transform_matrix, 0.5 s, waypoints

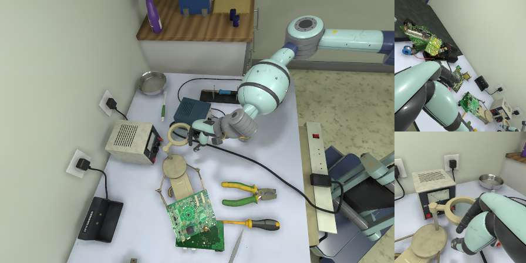R 620 -548 135, 50 2 -87, 4 -100 0, 4, tips 15 33 125, 16 61 126, 6 44 75, -10 41 66. L 543 55 363, 1 -96 -29, -96 -9 28, 96, tips 15 12 123, 21 -106 124, 4 -106 125, -13 -107 122. Camera 717 -281 734, -20 -44 -87, -81 58 -10
right matrix: 0.866 0.041 0.499 0.620 0.036 -0.999 0.018 -0.548 0.500 0.002 -0.866 0.135; gripper: 0.004; thumb: 0.015 0.033 0.125; index: 0.016 0.061 0.126; middle: 0.006 0.044 0.075; ring: -0.010 0.041 0.066
left matrix: 0.290 -0.957 0.006 0.543 -0.271 -0.088 -0.958 0.055 0.918 0.277 -0.285 0.363; gripper: 0.096; thumb: 0.015 0.012 0.123; index: 0.021 -0.106 0.124; middle: 0.004 -0.106 0.125; ring: -0.013 -0.107 0.122

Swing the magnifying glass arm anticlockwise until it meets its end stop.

right matrix: 0.864 0.040 0.502 0.614 0.035 -0.999 0.019 -0.600 0.502 0.001 -0.865 0.136; thumb: 0.015 0.033 0.124; index: 0.015 0.062 0.125; middle: 0.006 0.044 0.074; ring: -0.010 0.040 0.066
left matrix: 0.290 -0.957 0.006 0.543 -0.272 -0.088 -0.958 0.055 0.918 0.277 -0.286 0.363
